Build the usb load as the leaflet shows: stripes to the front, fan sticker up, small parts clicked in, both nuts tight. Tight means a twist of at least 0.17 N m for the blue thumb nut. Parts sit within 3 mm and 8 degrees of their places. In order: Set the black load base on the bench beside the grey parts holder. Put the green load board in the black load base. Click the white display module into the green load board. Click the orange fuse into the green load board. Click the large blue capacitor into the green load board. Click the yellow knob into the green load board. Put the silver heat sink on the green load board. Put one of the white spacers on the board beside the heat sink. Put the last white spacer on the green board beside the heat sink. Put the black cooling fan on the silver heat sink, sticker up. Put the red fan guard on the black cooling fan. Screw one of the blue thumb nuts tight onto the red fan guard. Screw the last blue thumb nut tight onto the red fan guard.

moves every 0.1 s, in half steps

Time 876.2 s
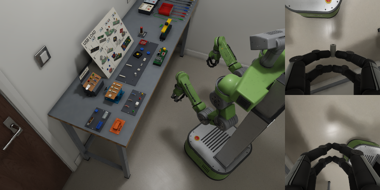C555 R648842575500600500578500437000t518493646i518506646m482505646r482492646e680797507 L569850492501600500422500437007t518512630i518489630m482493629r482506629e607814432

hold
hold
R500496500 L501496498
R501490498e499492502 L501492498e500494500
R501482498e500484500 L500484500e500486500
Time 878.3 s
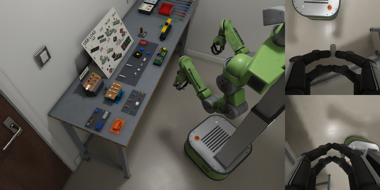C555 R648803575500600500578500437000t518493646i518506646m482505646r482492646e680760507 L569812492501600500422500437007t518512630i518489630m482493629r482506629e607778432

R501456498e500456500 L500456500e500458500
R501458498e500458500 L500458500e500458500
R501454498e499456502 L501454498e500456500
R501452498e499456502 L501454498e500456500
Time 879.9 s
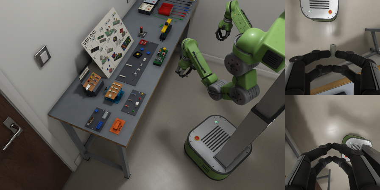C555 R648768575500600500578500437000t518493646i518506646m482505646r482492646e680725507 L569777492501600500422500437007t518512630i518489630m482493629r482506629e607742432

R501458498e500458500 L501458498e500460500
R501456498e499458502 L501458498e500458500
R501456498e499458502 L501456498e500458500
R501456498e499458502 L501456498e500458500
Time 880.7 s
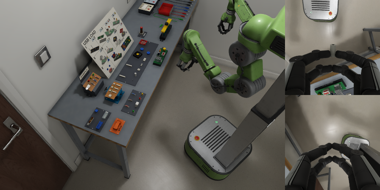C555 R648754575500600500578500437000t518493646i518506646m482505646r482492646e680709507 L569762492501600500422500437007t518512630i518489630m482493629r482506629e607727432

R499490497e498490499 Le500492500
hold
R501496498
hold
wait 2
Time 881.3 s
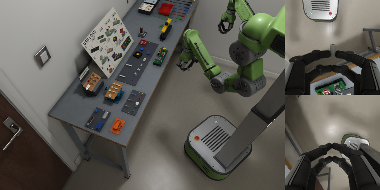C555 R648753575500600500578500437000t518493646i518506646m482505646r482492646e680708507 L569762492501600500422500437007t518512630i518489630m482493629r482506629e607726432

B503499503
B510496511
L500498500 B520492521
B530488531
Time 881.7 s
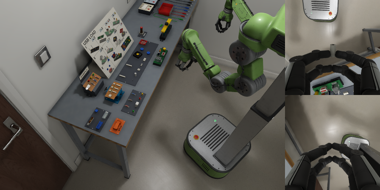C555 R641752578500600500580500440000t518493646i518506646m482505646r482492646e677708511 L566761493500600500425500434007t518512630i518489630m482493629r482506629e607726434

B539485540
B546483547
B552481554
L497500501 B556479558
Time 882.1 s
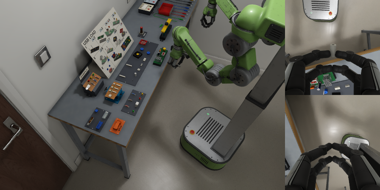C555 R615753594500600500588500452000t518493646i518506646m482505646r482492646e661708530 L552761499501600500434500425007t518512630i518489630m482493629r482506629e601726445

B559478562
B561478563
B560479562
B558480560
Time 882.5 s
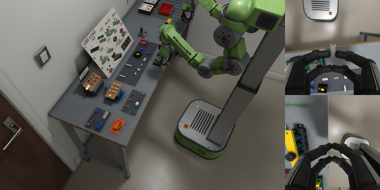C555 R579753608500600500595500468000t518493646i518506646m482505646r482492646e636708553 L534761503501600500449500414007t518512630i518489630m482493629r482506629e592726458

B553481556
B548482550
B541485542
B533488534
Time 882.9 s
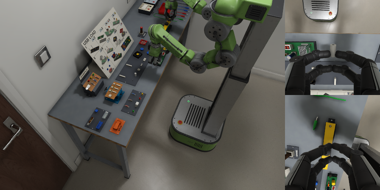C555 R550753614500600500598499481000t518493646i518506646m482505646r482492646e613708568 L519761504501600500461500408007t518512630i518489630m482493629r482506629e583726467

B523491525
B513494515
hold
hold
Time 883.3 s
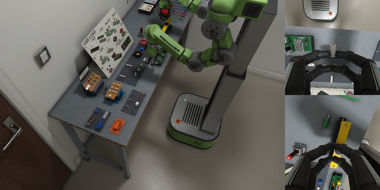C555 R542753615500600500599500485000t518493646i518506646m482505646r482492646e605708572 L516761503501600500464500407007t518512630i518489630m482493629r482506629e580726470

hold
hold
hold
hold
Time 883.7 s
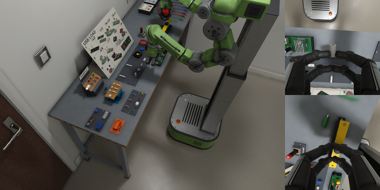C555 R543753614500600500599500485000t518493646i518506646m482505646r482492646e604708572 L516761503501600500464500407007t518512630i518489630m482493629r482506629e580726470

hold
hold
hold
hold
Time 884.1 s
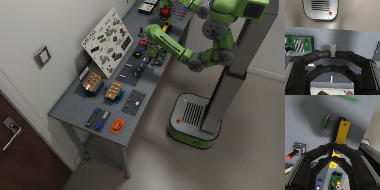C555 R543753614500600500599500485000t518493646i518506646m482505646r482492646e604708572 L516761503501600500464500407007t518512630i518489630m482493629r482506629e580726470

L495508504504500509500
Re499498502 L487520511508502518500e516536493
L481528517510502527500
L479532520511502532500
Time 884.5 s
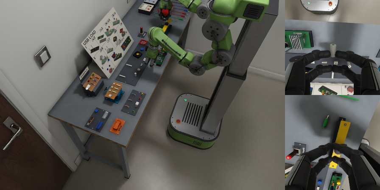C555 R542753614500600500599500485000t518493646i518506646m482505646r482492646e604708572 L512766506487599505463500407007t518512630i518489630m482493629r482506629e583732469

L482530519514502536500
L485530517514502536500
L495520509514500536500
L502512504515500537500
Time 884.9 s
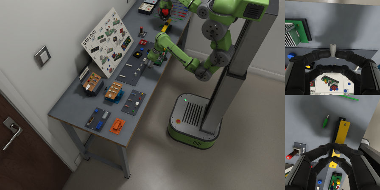C555 R543753614500600500599500485000t518493646i518506646m482505646r482492646e604708572 L509771509464592514463499407007t518512630i518489630m482493629r482506629e592739464

L508506498515500537500
L512504495515502537500
L513504494515500537500
L513504494515500537500
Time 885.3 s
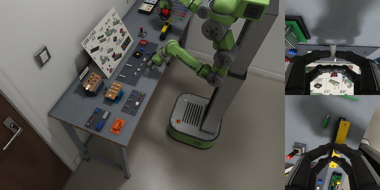C555 R543753614500600500599500485000t518493646i518506646m482505646r482492646e604708572 L510771509442578523463500407007t518512630i518489630m482493629r482506629e607738453

L511502493515500537500
L511502493515500537500
L511504493514500536500
L512504495513500538500
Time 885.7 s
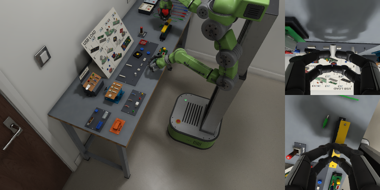C555 R543753614500600500599500485000t518493646i518506646m482505646r482492646e604708572 L512772508425559530463500407007t518512630i518489630m482493629r482506629e619734443

Rr500504499 L510502494514500539500
L512504495515502537500
L509506496513502529500
Rm500496498r500504498 L507510500510502522500
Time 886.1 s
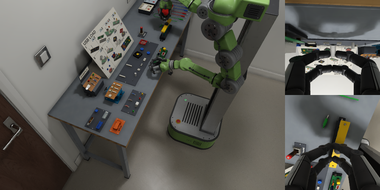C555 R543753614500600500599500485000t518493646i518506646m482505646r482493646e604708572 L513772507415540534462500407007t518512630i518489630m482493629r482506629e622731435

L504512500506500513500
L504516500
L500514500
L501516498
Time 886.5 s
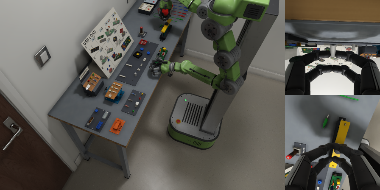C555 R543753614500600500599500485000t518493646i518506646m482505646r482493646e604708572 L514775508413534536462500407007t518512630i518489630m482493629r482506629e621731434

L501516498
L501514498
Rr500503499 L501508498
L504504498
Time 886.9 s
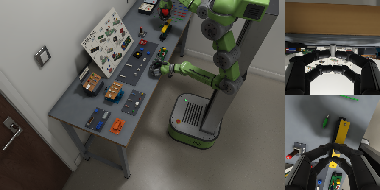C555 R543753614500600500599500485000t518493646i518506646m482505646r482493646e604708572 L514778507413534536462500407007t518512630i518489630m482493629r482506629e621732435

L506500497
L508500498
L508500498
L506500497
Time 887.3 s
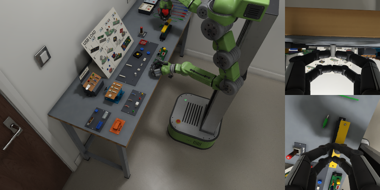C555 R543753614500600500599500485000t518493646i518506646m482505646r482492646e604708572 L515778507413534536462500407007t518512630i518489630m482493629r482506629e621731433

L506500497
L506500497
hold
hold
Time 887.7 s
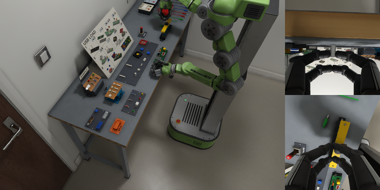C555 R543753614500600500599500485000t518493646i518506646m482505646r482492646e604708572 L516778507413534535462500407007t518512630i518489630m482493629r482506629e621731433

hold
Lt500498499i500502499m500502499r500498499
Lt500500499i500501500m500501500r500499500
Lt500501500i500499500m500499500r500501500
Lt500502500i500498500m500498500r500502500
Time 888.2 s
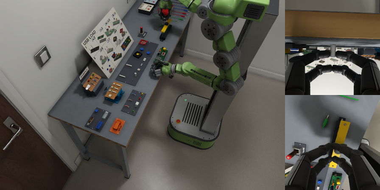C555 R543753614500600500599500485000t518493646i518506646m482505646r482492646e604708572 L516778507413534535462500407009t518513630i518488630m482493630r482507630e621731433

Lt500502500i500498500m500497500r500503500
Lt500503500i500497500m500497500r500503500
Lt500506500i500494500m500490500r500510500
Lt500504500i500495500
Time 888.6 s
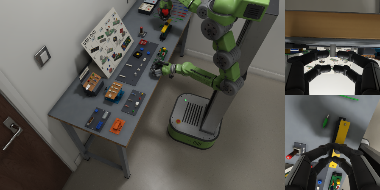C555 R543753614500600500599500485000t518493646i518506646m482505646r482492646e604708572 L516778507413534535462500407016t518517630i518485630m482488630r482511630e621731433

Lm500493501r500508501
hold
Lt500500501
Lm500499500
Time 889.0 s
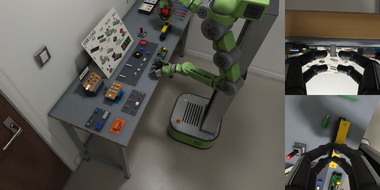C555 R543753614500600500599500485000t518493646i518506646m482505646r482492646e604708572 L516778507413534535462500407022t518519631i518481631m482482631r482519631e621731433

L501492498
L501482498
L500472500
Rm500497499 L500468500
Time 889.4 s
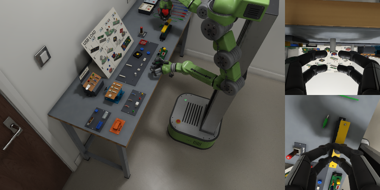C555 R543753614500600500599500485000t518493646i518506646m482505646r482492646e604708572 L516775507413534535462500407022t518519631i518481631m482481630r482519631e622730432

L498470499497500494500
L497476498493498484500
Rm500497498 L496482500489498475500
L496488502487500467500
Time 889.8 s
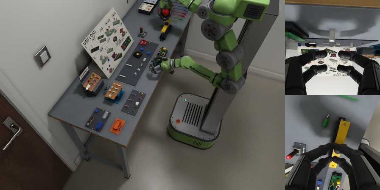C555 R543753614500600500599500485000t518493646i518506646m482506646r482493646e604708572 L515770506418547532463500407022t518519631i518481631m482481630r482519631e623730434

L495490504486502464500
L496490507486502464500
L495490504485502466500
Rm500496499 L495492504485502466500
